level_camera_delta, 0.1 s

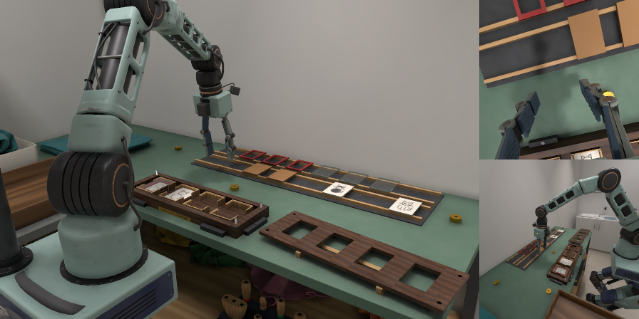R -72 426 1223, 8 99 11, 79 0 -61, 70. Base. Camera 512, -1 35 94, 100 3 0

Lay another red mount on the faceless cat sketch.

R530500545506500496500
